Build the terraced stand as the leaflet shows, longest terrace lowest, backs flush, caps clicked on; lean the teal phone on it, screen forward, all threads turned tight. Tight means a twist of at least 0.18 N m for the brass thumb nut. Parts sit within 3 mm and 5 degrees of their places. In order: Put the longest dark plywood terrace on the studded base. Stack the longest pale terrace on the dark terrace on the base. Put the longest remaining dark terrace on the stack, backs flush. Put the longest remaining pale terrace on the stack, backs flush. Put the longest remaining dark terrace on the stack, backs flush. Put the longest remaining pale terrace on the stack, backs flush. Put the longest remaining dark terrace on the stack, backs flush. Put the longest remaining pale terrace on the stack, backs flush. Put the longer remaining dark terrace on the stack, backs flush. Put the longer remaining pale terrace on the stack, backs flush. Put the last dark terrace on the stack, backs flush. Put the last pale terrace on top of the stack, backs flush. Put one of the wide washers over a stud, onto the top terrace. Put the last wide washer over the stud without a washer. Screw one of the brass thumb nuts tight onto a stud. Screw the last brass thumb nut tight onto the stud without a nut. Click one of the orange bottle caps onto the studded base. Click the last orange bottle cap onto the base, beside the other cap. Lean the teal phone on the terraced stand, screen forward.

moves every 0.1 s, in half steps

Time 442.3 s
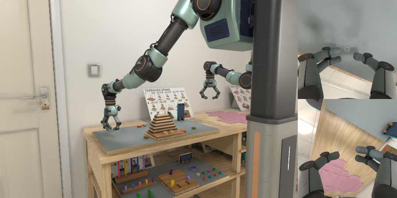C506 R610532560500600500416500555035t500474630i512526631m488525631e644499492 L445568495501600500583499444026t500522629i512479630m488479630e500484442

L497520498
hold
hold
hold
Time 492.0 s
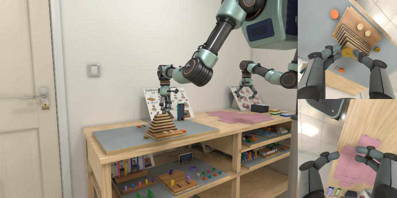C506 R672532555500600500424500566035t500474630i512526631m488525631e696499483 L524542507500600500459500409031t500525646i512476647m488477647e550489432

L501498498500386500500
L501498498500386500500
L503496499500386500500
L503496499500384500500
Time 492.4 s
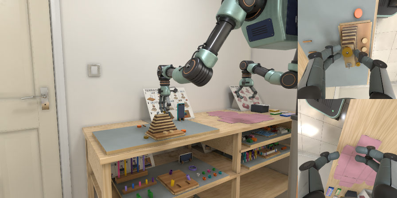C506 R672532555500600500424500566035t500474630i512526631m488525631e696499483 L524541507500600500540500409031t500525646i512476647m488477647e550489432

L503498499500386500500
L501498498500386500500
L501498498500388500500
L501498498500386500500
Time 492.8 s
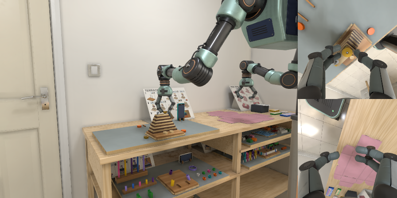C506 R672532555500600500424500566035t500474630i512526631m488525631e696499483 L524541508501600500595499468031t500525646i512476647m488477647e550489432

L501498498500386500500
L501498498499384502500
L503498499499388502500
L503498499500388500500
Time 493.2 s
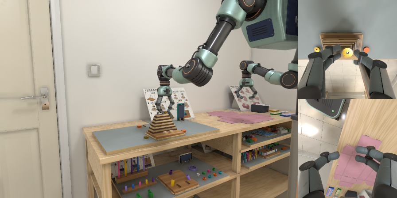C506 R672532555500600500424500566035t500474630i512526631m488525631e696499483 L524542507500600500587500549031t500525646i512476647m488477647e550489432

L503498499502386501500
L502498496500386500500
L504496497500388500500
L501496498500392500500
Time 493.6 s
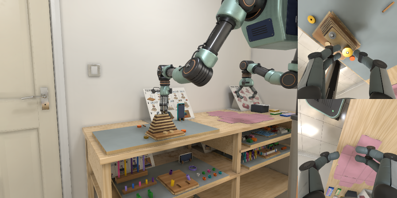C506 R672532555500600500424500566035t500474630i512526631m488525631e696499483 L524541507500600500522500598031t500525646i512476647m488477647e550489432

L503498499500432500500
L501498498500474500500
hold
hold
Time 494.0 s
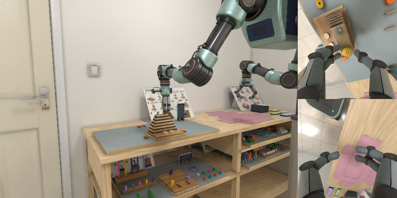C506 R672532555500600500424500566035t500474630i512526631m488525631e696499483 L524541507500600500492500600031t500525646i512476647m488477647e550489432

L503500499t500496500i500505500m500504500
Lt500495500i500506500m500505500
L503500499500504500500t500495500i500506500m500505500
L503498499500508500500t500499500i500506500m500505500
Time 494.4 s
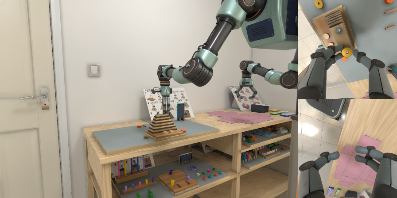C506 R672532555500600500424500566035t500474630i512526631m488525631e696499483 L524542508500600500494500600022t500521646i512482647m488481647e550489432

L502498496500518500500i500506500m500505500
L502498496500534500500i500501499m500505500
L503498499500566500500t500498499i500502499m500501500
L502498501500594500500t500492498i500506498m500503499
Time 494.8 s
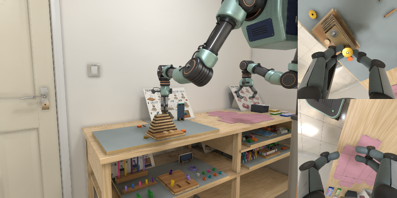C506 R672532555500600500424500566035t500474630i512526631m488525631e696499483 L524542507500600500529500596021t500521646i512483647m488485647e550489432

L500498500502606501500t500486495i500511496m500506497
L501498498502612501500t500484494i500514495m500510496
L501498498500610500500i500514495
L501498498500612500500m500510496
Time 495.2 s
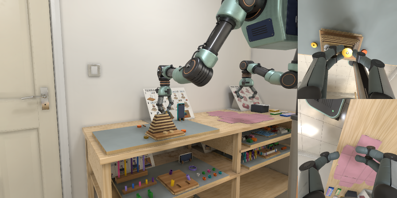C506 R672532555500600500424500566035t500474630i512526631m488525631e696499483 L524542507500600500589500545018t500519645i512485647m488485646e550489432

L503496499500612500500t500485494
L503496499500612500500
L503498499500612500500
L503496499500610500500
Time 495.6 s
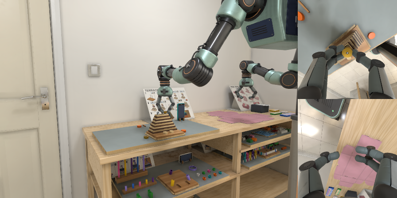C506 R672532555500600500424500566035t500474630i512526631m488525631e696499483 L524542507500600500594500465017t500519645i512485647m488485646e550489432

L503496499500610500500t500486495i500511496m500509497
L503496499501610498500t500485494i500513495m500510496
L503496499501614498500t500490497i500509497m500507498
L503496499500612500500t500488496i500510497m500508497
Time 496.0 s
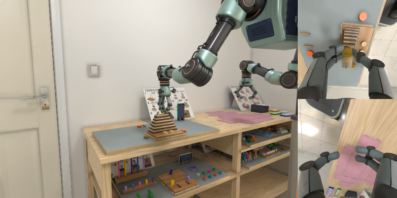C506 R672532555500600500424500566035t500474630i512526631m488525631e696499483 L524542507501600500539500408018t500520645i512485647m488485646e550489432

L503496499500612500500t500486495i500512496m500509497
L503498499500612500500t500485494i500513495m500510496
L503498499500612500500t500486495i500512496m500509497
L504496497500612500500t500485494i500513495m500510496
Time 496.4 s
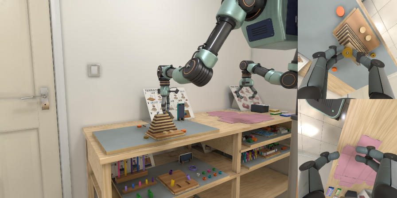C506 R672532555500600500424500566035t500474630i512526631m488525631e696499483 L524542507500600499460500409018t500520645i512485647m488485646e550489433

L504496497500612500500
L503496499500610500500
L503496499500610500500
L504496497500612500500
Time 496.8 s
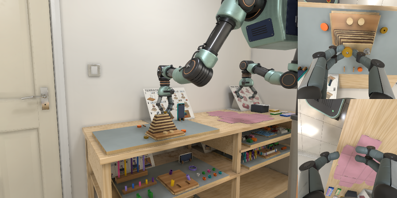C506 R672532555500600500424500566035t500474630i512526631m488525631e696499483 L524542508500600499406500466017t500520645i512485647m488485646e550489433

L504496497500614500500t500489496i500509497m500507498
L503496499500612500500t500488495i500510496m500508497
L503496499500612500500t500486495i500511496m500509497
L504496497502614501500t500485494i500513495m500510496
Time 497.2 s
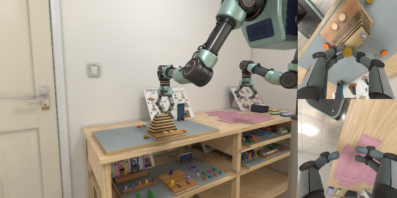C506 R672532555500600500424500566035t500474630i512526631m488525631e696499483 L524542508500600499411500546018t500520645i512485647m488485646e551489433

L504496497502612501500
L501496498500604500500
L501496498500566500500
L503496499500526500500t500489496i500509497m500507497
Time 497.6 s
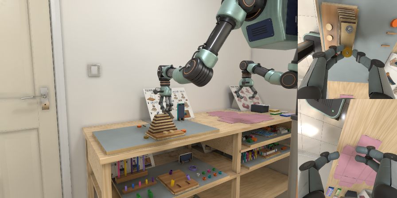C506 R672532555500600500424500566035t500474630i512526631m488525631e696499483 L524542507500600500453500588018t500520645i512485647m488485646e550489432

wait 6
L504494497
hold
hold
hold
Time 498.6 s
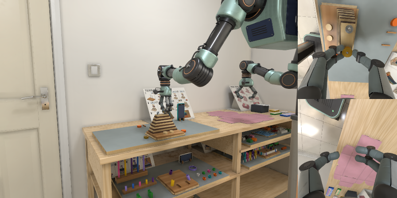C506 R672532555500600500424500566035t500474630i512526631m488525631e696499483 L524542507500600500453500588018t500520645i512484647m488485646e550489432

L503496499500498500500t500495498i500505498m500504499
L503496499500490500500t500499500i500501500m500500501
L503494499500452500500t500501500i500499500m500498500
L501496498500410500500t500502500i500497500m500497500
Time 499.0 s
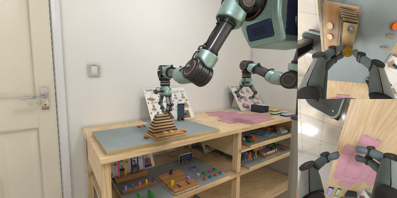C506 R672532555500600500424500566035t500474630i512526631m488525631e696499483 L524542507500600500440500580021t500521646i512483647m488483647e550489432

L501496498500392500500t500503499i500496499m500496499
L501498498500386500500t500505500i500493500m500495500
L503498499499386502500t500503500i500494500m500495500
L503498499499388502500t500501500i500497500
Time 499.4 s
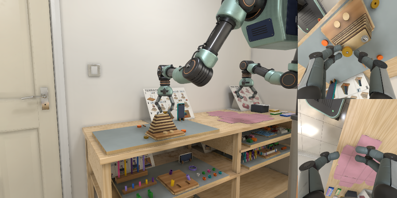C506 R672532555500600500424500566035t500474630i512526631m488525631e696499483 L524542507500600500401500511031t500525645i512477647m488479646e550489433

L503498499500386500500t500499500
L501498498500384500500
L501498498500386500500
L502498496500388500500
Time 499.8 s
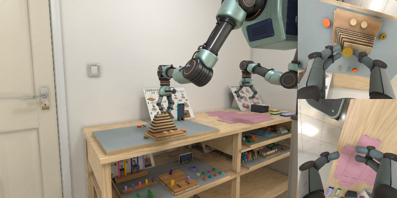C506 R672532555500600500424500566035t500474630i512526631m488525631e696499483 L524542508500600499425500434031t500525645i512476647m488477647e550489433

L502498496500386500500
L501498498500384500500
L503498499500386500500
L503498499500384500500
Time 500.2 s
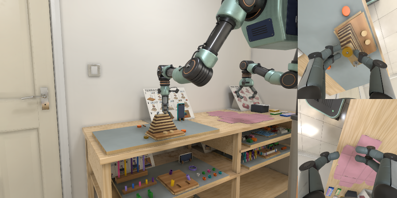C506 R672532555500600500424500566035t500474630i512526631m488525631e696499483 L524542507501600500499500400031t500524645i512476647m488477647e550489433

L503498499500386500500
L501496498499384502500
L501496498499384502500
L503498499500384500500
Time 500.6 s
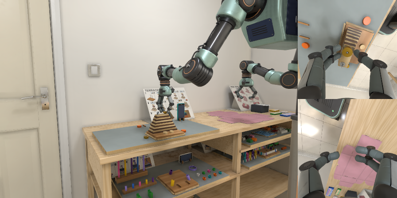C506 R672532555500600500424500566035t500474630i512526631m488525631e696499483 L524541507500600500573500432031t500524645i512476647m488477647e550489433

L503498499502384501500
L501498498500386500500
L501498498500386500500
L501498498500388500500
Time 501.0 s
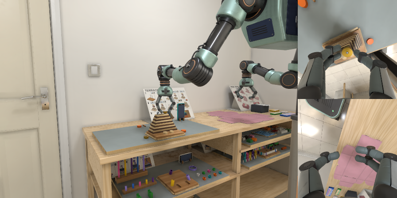C506 R672532555500600500424500566035t500474630i512526631m488525631e696499483 L524542507501600500599499510031t500524645i512476647m488477647e550489432

L503498499499388502500
L503498499499388502500
L503498499500386500500
L502496496502386501500
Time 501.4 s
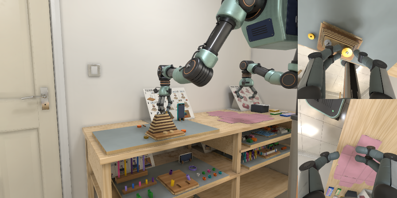C506 R672532555500600500424500566035t500474630i512526631m488525631e696499483 L524542508500600500561500580031t500524645i512476647m488477647e550489432

L502498496500384500500
L503498499500394500500
L503498499500432500500
hold
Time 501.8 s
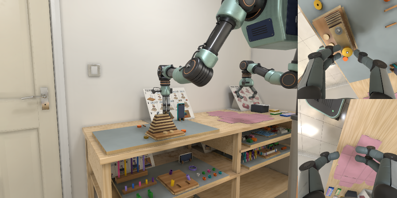C506 R672532555500600500424500566035t500474630i512526631m488525631e696499483 L524542507500600500494500600031t500524645i512476647m488477647e550489432

L501498498500496500500
hold
Lt500496500i500505500m500504500
Lt500495500i500506500m500505500
L503500499t500495500i500506500m500505500
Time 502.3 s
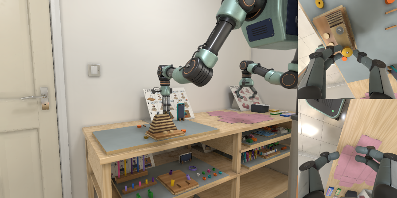C506 R672532555500600500424500566035t500474630i512526631m488525631e696499483 L524542507500600500492500600025t500522645i512480647m488479647e550489432

L503500499500504500500t500500501i500506500m500505500
L502500496500510500500t500501500i500506500m500505500
L502498496500520500500i500501499m500505500
L503498499500532500500i500500499m500502500
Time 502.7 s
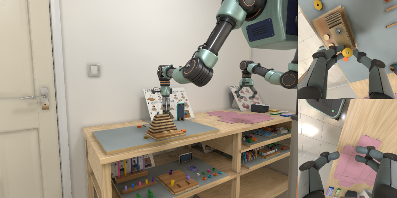C506 R672532555500600500424500566035t500474630i512526631m488525631e696499483 L524542507500600500500500600021t500522646i512484647m488485647e550489432

L502498501500564500500t500489496i500508497m500505498
L502498501502592501500t500482493i500514495m500509496
L501498498502606501500t500485495m500510496
L501496498500610500500t500484494i500515494m500512495
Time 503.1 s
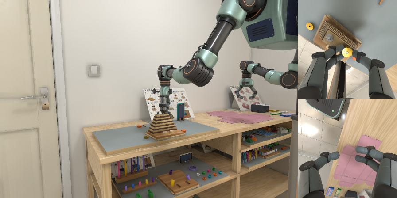C506 R672532555500600500424500566035t500474630i512526631m488525631e696499483 L524542507500600500557500582017t500519645i512484647m488486646e550489432

L500496500500612500500t500483494i500516494m500512495
L500496500500612500500t500481492i500517493m500513494
L500496500502610501500t500479491i500519493m500515494
L503496499502612501500t500478490i500520492m500516493
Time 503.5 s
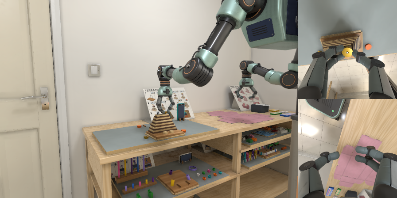C506 R672532555500600500424500566035t500474630i512526631m488525631e696499483 L524542507500600500599500515016t500519645i512485646m488486646e550489432

L503496499500612500500
L503496499500610500500
L503496499500612500500t500483494i500516494m500511496
L504496500500610500500t500482492i500517493m500512495
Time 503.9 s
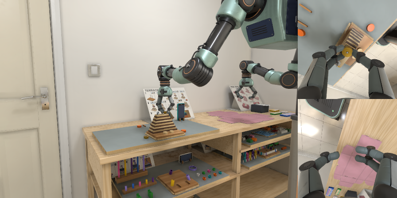C506 R672532555500600500424500566035t500474630i512526631m488525631e696499483 L524542507500600500578500438016t500519645i512484647m488487646e550489432

L504496500500610500500t500483494i500516494m500511496
L504496500500612500500t500483493
L505496498500612500500t500481492i500518493m500513495
L505496498498610499500t500479491i500519492m500515494
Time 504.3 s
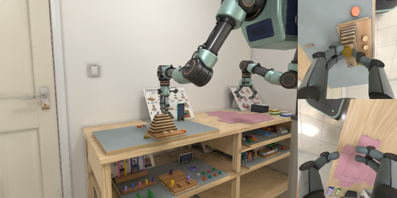C506 R672532555500600500424500566035t500474630i512526631m488525631e696499483 L524542507500600500509500400017t500519645i512484647m488486646e550489432

L505496498498612499500t500478490i500520491m500516493
L505496498500612500500
L505496498500612500500
L504496495500612500500
